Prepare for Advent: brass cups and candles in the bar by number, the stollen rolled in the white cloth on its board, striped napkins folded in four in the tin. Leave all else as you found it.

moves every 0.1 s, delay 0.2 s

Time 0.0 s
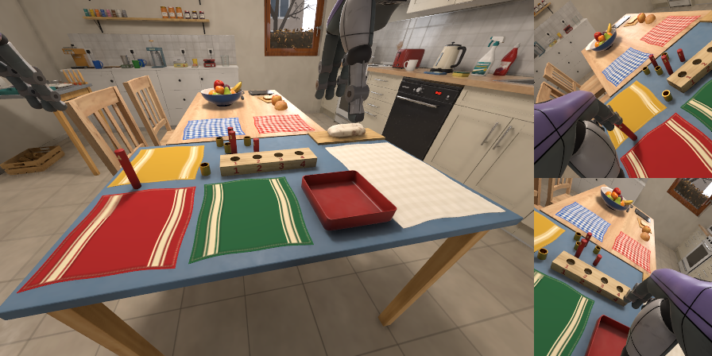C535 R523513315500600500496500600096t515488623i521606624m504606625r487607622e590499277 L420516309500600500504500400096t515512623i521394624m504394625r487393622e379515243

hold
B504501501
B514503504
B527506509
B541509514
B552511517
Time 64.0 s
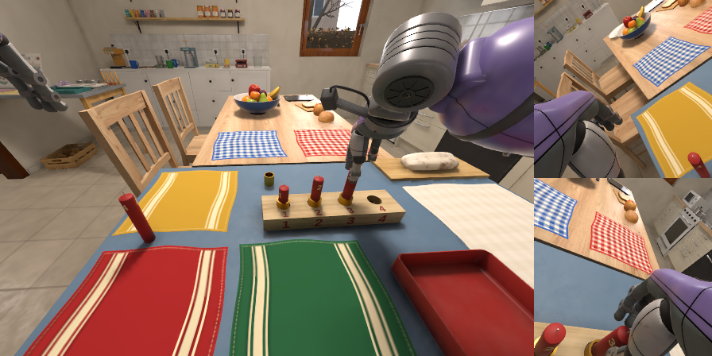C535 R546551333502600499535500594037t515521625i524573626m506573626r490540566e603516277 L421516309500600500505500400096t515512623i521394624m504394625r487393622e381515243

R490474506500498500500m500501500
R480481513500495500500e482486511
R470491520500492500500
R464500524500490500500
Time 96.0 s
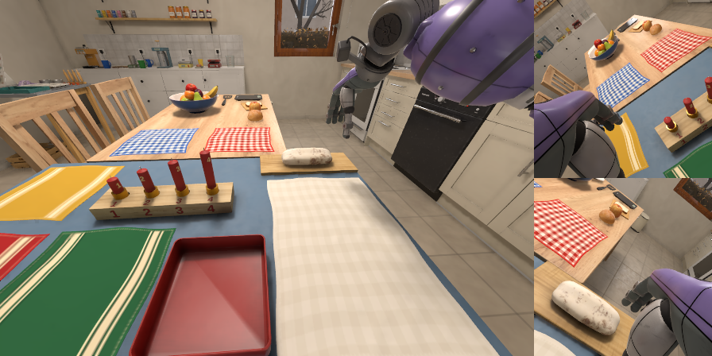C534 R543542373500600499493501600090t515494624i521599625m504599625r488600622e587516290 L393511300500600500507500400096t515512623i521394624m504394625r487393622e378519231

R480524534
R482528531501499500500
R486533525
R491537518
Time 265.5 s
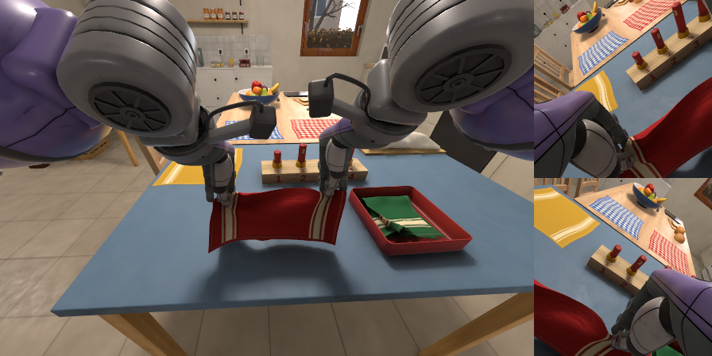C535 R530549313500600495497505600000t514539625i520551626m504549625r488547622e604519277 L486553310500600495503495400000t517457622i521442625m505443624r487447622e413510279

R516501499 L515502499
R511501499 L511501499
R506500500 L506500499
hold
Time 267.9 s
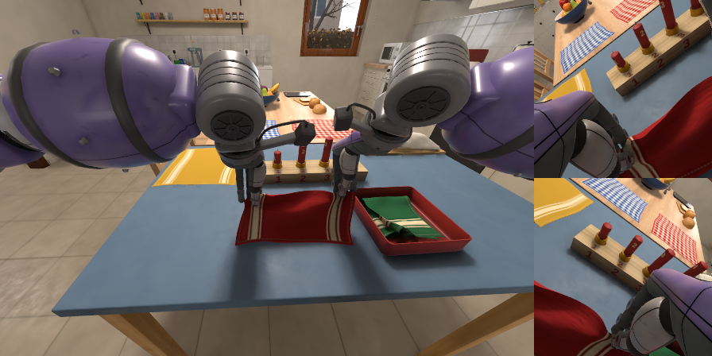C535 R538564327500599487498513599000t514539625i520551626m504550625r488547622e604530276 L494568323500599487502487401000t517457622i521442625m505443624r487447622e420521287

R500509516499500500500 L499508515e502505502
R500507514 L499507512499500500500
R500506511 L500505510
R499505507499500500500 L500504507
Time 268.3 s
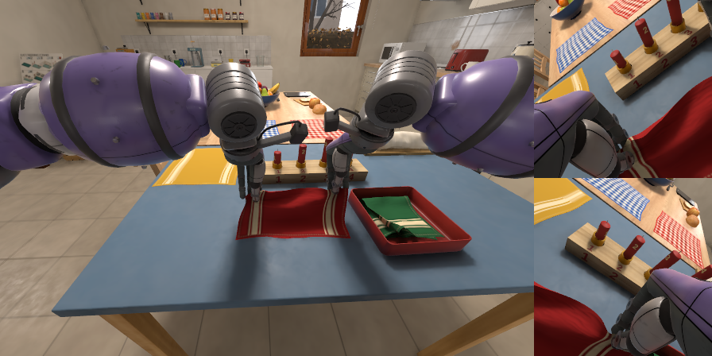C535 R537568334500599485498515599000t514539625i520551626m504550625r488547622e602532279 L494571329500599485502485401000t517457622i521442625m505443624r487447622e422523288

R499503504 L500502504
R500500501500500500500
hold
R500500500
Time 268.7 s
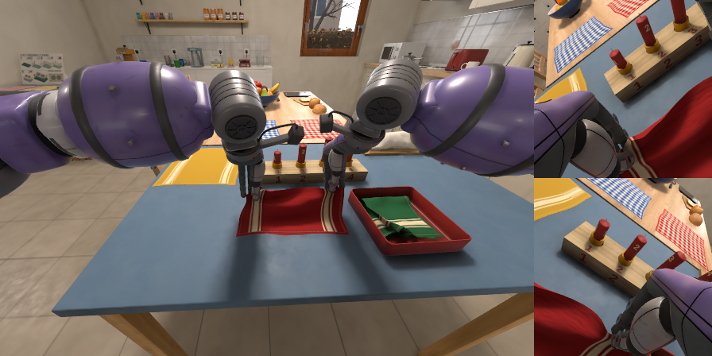C535 R537570337500599484498516599000t514539625i520551626m504550625r488547622e601532280 L493573332500599484502484401000t517457622i521442625m505443624r487447622e422524289

hold
hold
R500502502 L500502502
R500504504 L500503504499500500500
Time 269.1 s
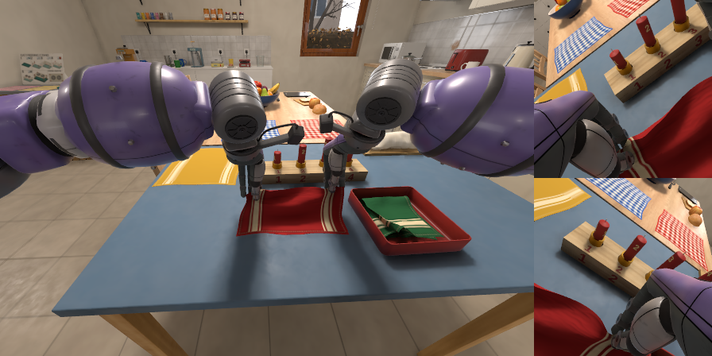C535 R537570337500599484498516599000t514539625i520551626m504550625r488547622e601532280 L493573332500599485502485401000t517457622i521442625m505443624r487447622e422524289

R500507507 L500506506
R500509510499500500500 L499507507
R500512511 L499509509499500500500
R499514512499500500500 L499510510
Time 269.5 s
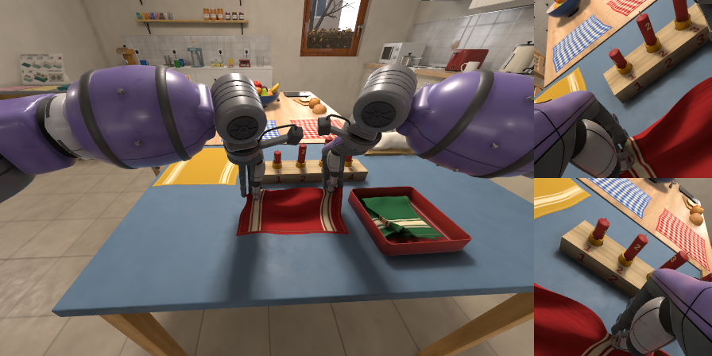C535 R537572339500599484498516599000t514539625i520551626m504550625r488547622e600534281 L493575334500599484502484401000t517457622i521442625m505443624r487447622e423526289

R499515512 L500511510
R499515511 L500512508
R500514508 L500511506
R500513506 L500509505
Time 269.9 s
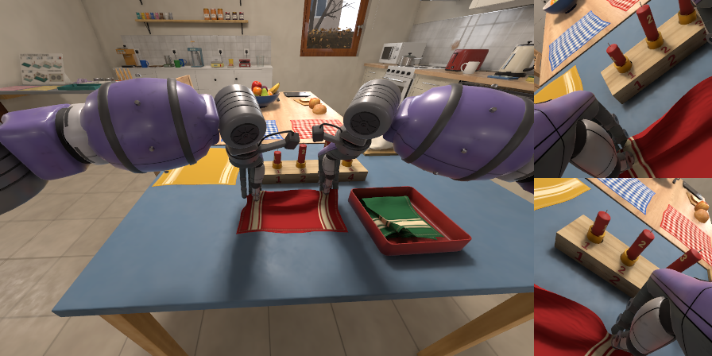C535 R537578344500598483498517598000t514539625i520551626m504550625r488547622e598536282 L493579338500598483502483402000t517457622i521442625m505443624r487447622e424528290

R500509504 L500507503
R499507503 L500505502
R500504502 L500503501
hold
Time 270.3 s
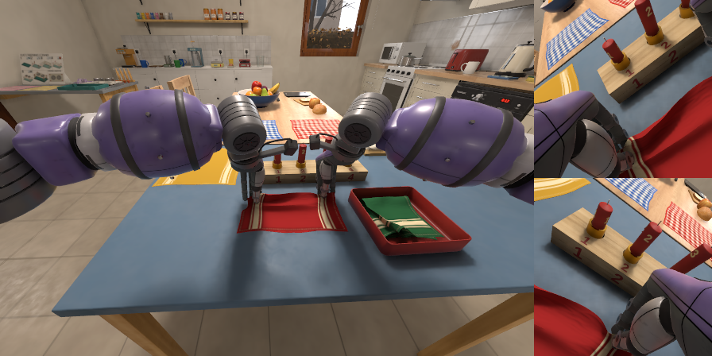C535 R537582346500599483498517598000t514539625i520551626m504550625r488547622e597538283 L493582339500598483502483402000t517457622i521442625m505443624r487447622e425530290

hold
hold
Rt503522491i499486494 L500500501501500500500
R500499501502500500500t502513495i500495498m500502500r499507501 L500500501502500500500t499496498i499504498m500499500r500495500
R500499502t501494499i501511501m500515501r499517501 L499500503502500500500t498512502i500492500m499490501r500486500
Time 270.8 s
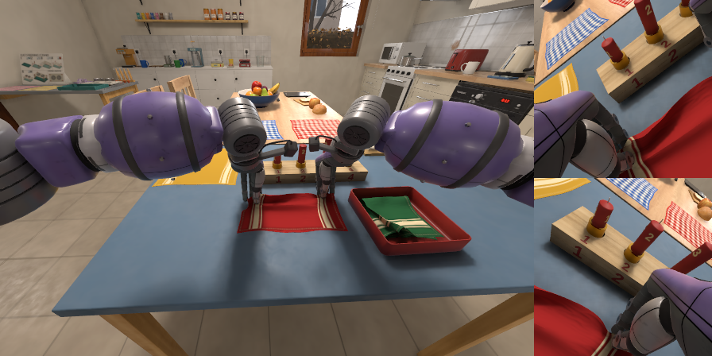C535 R537583346500599483498517599000t514539625i520551626m504550625r488547622e597538283 L493582339500599483502483401000t517457622i521442625m505443624r487447622e425530290

R499499502503500500500t501481500i502521500m500520501r499528502 L499499505502500500500t498522503i500484501m499484501r500482500
R499498503504500500500t501478500i501520500m500516500r500518500 L499497507504500500500t498524503i500483501m500486501r501488499
R500496504504500500500t500484500i500515499m500512500r501508499 L500495508505500500500t499514501i500490500r500491500e501495500
R500493504504500500500t500494500i500506499m500507500r501504498 L500493508505500500500m500497500r500495500e499494499
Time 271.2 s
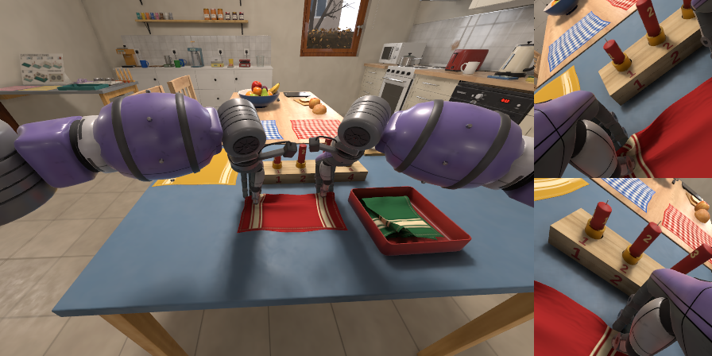C535 R537582347500599486498514599021t515529624i521565626m504565626r486568623e597538283 L493582341500599486502486401025t515471624i521432626m504431625r487432622e424530290

R500490504505500500500e502494498 L500491507505500500500e500494500
R500487502505500500500 L500488505505500500500
R500485501505500500500 L500485503505500500500
R500483499505500500500 L500483500505500500500
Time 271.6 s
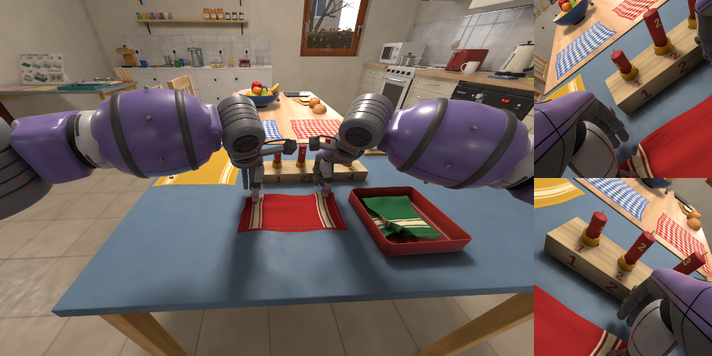C535 R537579349500600493498507600040t515519624i521574625m504574625r487575621e598536282 L493579344500600493502493400040t515481625i521425625m504426626r487425622e424528290

R500482497505500500500 L500481496504500500500
R500482495 L500481490503500500500
R500484492501501500500 L498484486
R497488488500504500500 L489486482
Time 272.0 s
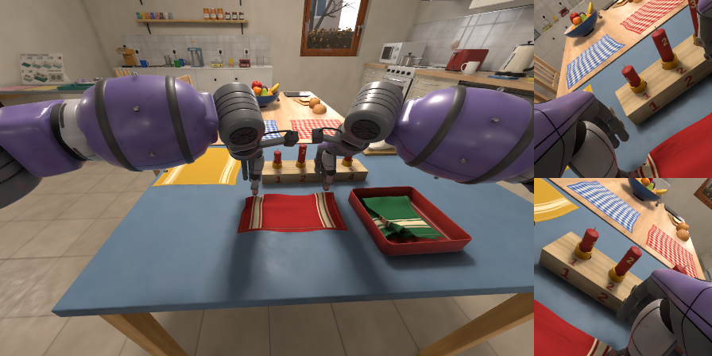C535 R537572348500600500498500600040t515519624i521575625m504574625r487575621e599534281 L493572344500600500502500400040t515481625i521425625m504426626r487425622e423525289

R493491485500509500500 L477487480e476492487
R486494484500513500500 L466490479e467493481
R482496484500516500500 L460494479e463497477
R481498486500517500500 L458496482e463502475
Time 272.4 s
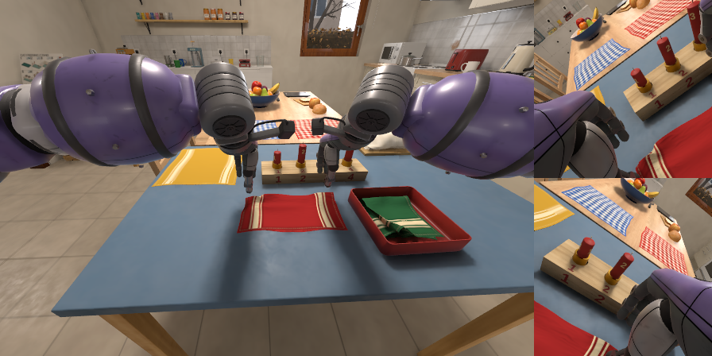C535 R537562343500600500507500600040t515519624i521575625m504575625r487575621e600527281 L489561336500600501502501400040t515481625i521425625m504426626r487425622e416516283

R482500487500517500500 L460499485e465504474
R485501490499516500500 L465501488e470505476
R489500493499512500500 L474501492e480503482
R494500497500507500500 L486500496
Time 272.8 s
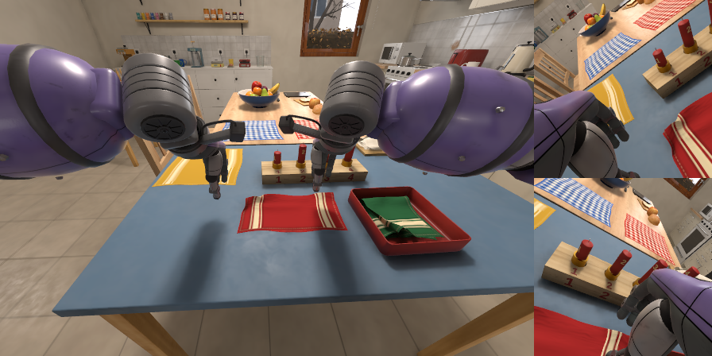C535 R527567338500600501530499595040t515519624i521575625m504575625r487575621e589530288 L470565330500600501502501400040t515481625i521425625m504426626r487425622e399523274

R498500499500503500500 L494499499
hold
hold
R498501500500503500500e497494501 L497500501
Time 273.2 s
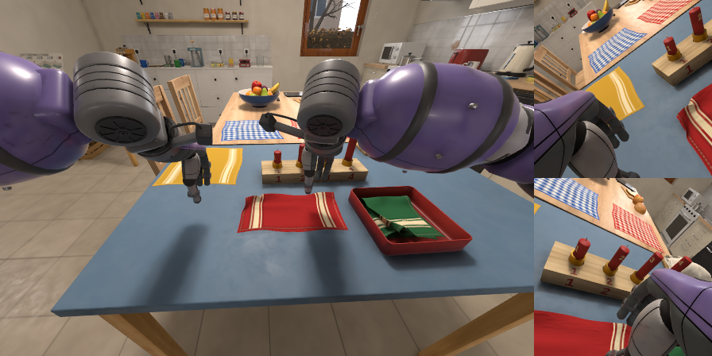C535 R525564334500600500538500592040t515519624i521575625m504575625r487575621e587527287 L465562325500600500502500400040t515481625i521425625m504426626r487425622e396521268

R497501499500507500500e492491503 L492500502
R496501499500511500500e489487504 L486499503
R496502499500514500500e486487505 L482499503
R495503499500517500500e483486506 L477499504
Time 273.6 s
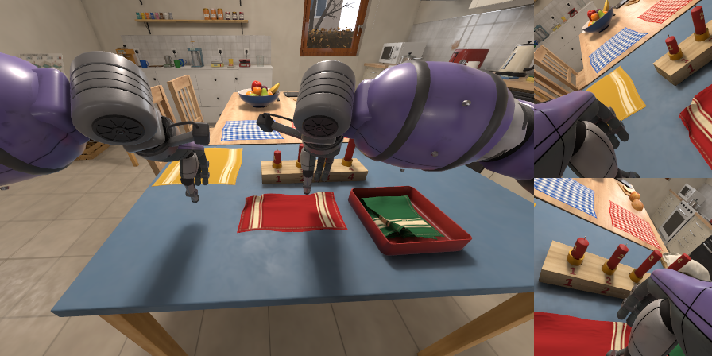C535 R525562336500600500543500590040t515519624i521575625m504575625r487575621e585522291 L463560328500600500503500400040t515481625i521425625m504426626r487425622e396519267

R494503498500518500500e481485506 L474499505
R494502498500519499500e479485506 L472499506
R494502499500518500500e479484505 L472498506
R495503499500518500500e480486504 L472498505
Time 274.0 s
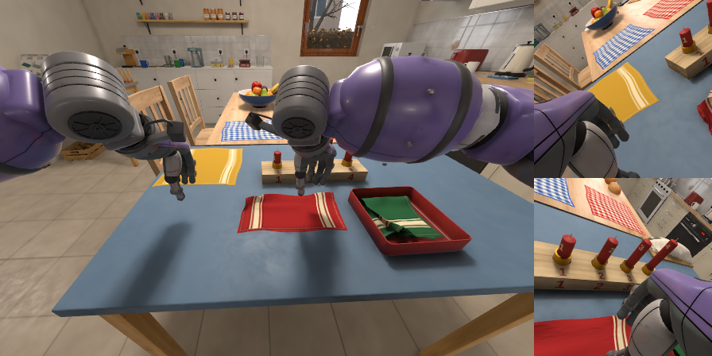C535 R525563335500600500565500576040t515519624i521575625m504575625r487575621e579516292 L456559330500600500502500400040t515481625i521425625m504426626r487425622e392520263

R495503499500518500500e479487503 L471499505e493499490
R494502498500518500500e479488503 L472499505e491505487
R494503498500518500500e480489502 L472500505
R494501499500518500500e478489502 L473497506
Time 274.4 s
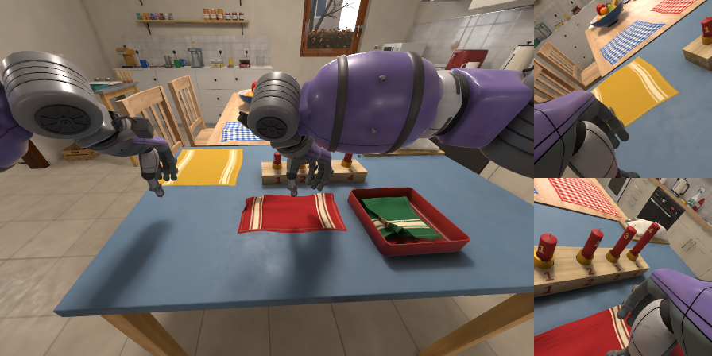C535 R520570335500600500582500557040t515519624i521575625m504575625r487575621e568517294 L442565333500600500502500400040t515481625i521425625m504426626r487425622e385527258

R495504498500519499500e479490501 L476498505
R496504499500518500500e479491501 L480499504
R496503499500518500500e480491500 L483499503
R496503499500518500500e480493500 L487500502
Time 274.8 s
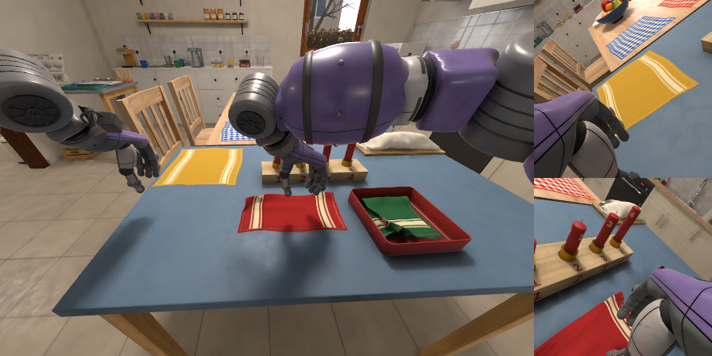C535 R518571335501600500594499534040t515519624i521575625m504575625r487575621e560511295 L431563335500600500502500400040t515481625i521425625m504426626r487425622e383528253

R496505499500518500500e481497501 L491500502
R495509499500515500500e487506503
R495514499500511500500e488511505
R496520499500506500500
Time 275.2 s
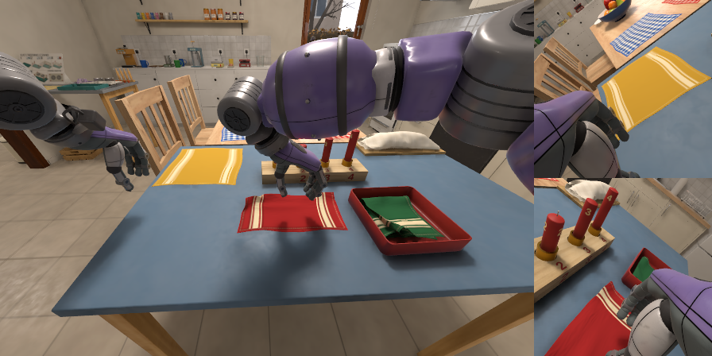C535 R516572334501600500600499509040t515519624i521575625m504575625r487575621e553510295 L426563336500600500502500400040t515481625i521425625m504426626r487425622e382528252

R498521499
R500518499
R500514500
R500511501
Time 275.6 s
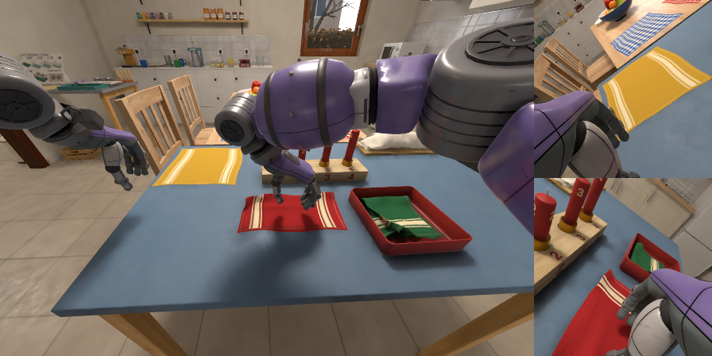C535 R515577331501600500600499502040t515519624i521575625m504575625r487575621e551512294 L426560333500600500502500400040t515481625i521425625m504426626r487425622e382526249

R500509500
R500507500
R500505500
R500503500
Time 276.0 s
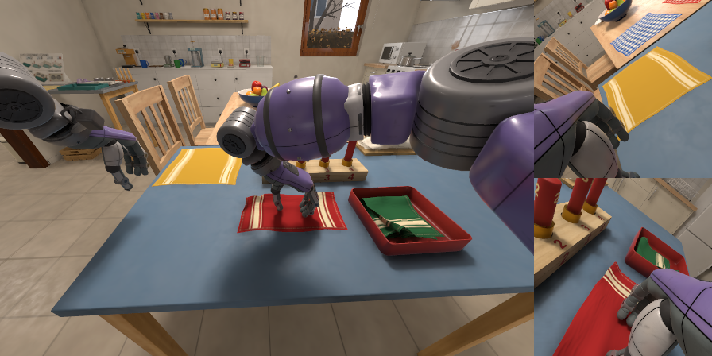C535 R515582331501600500600499502040t515519624i521575625m504575625r487575621e551515295 L426560333500600500502500400040t515481625i521425625m504426626r487425622e382526249

R500503500
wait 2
Rt500506500i500496500m500495500r500495500
hold
Ri500496500m500495500
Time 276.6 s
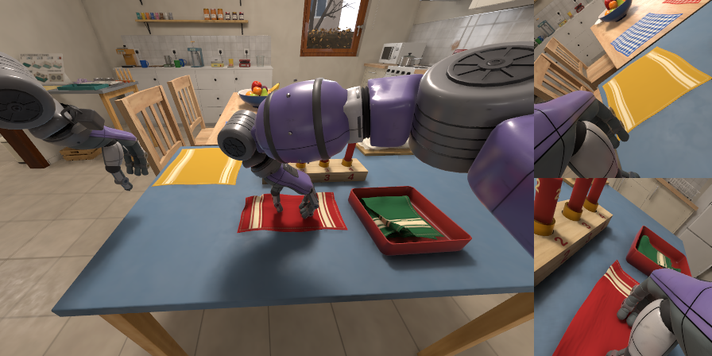C535 R515582331500600501600500502039t515520624i521574625m504574625r487574621e551515295 L426560333500600500502500400040t515481625i521425625m504426626r487425622e382526249

Rt501505500i500496500m500495500r500496500
Rt501505500i500496500m500495500r500496500
Ri500496500m500495500r500496500
Rt500506500i500496500m500495500r500496500
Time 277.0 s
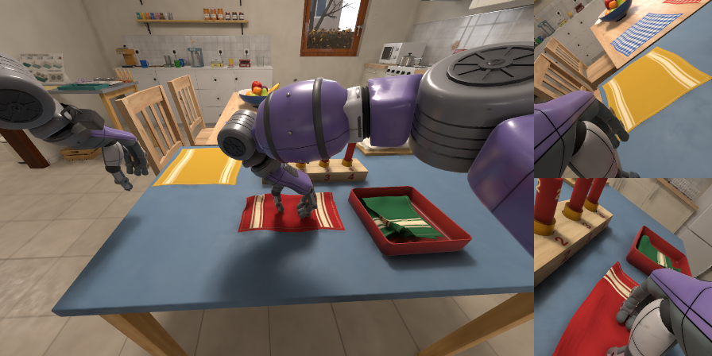C535 R515582331500600501600500502029t515524625i521568625m504567625r487568621e551515295 L426560333500600500502500400040t515481625i521425625m504426626r487425622e382526249

Rt500506500i500496500m500495500r500496500
Rt500506500i500496500m500495500r500496500
Rt501507499i500496500m500495500r500496500
Rt501507499i500496500m500494500r500496500
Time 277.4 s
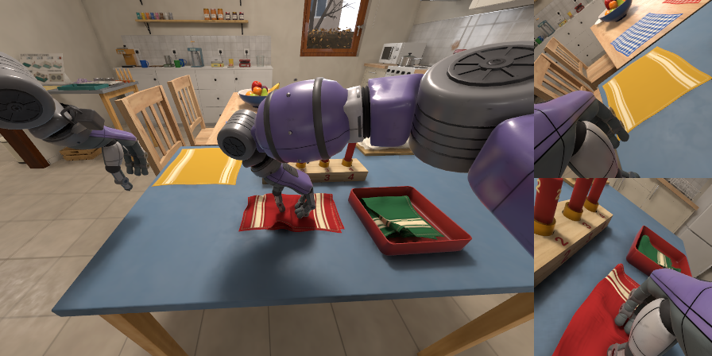C535 R515582331500600501600500502020t514527625i521563625m504561626r488563621e551515295 L426560333500600500502500400040t515481625i521425625m504426626r487425622e382526249

Rt501507500i500495500m500494500r500496500
Ri500495500m500494500r500495500
Rt500506500i500495500m500494500r500495500
Rt500508499i500495500m500494499r500495500
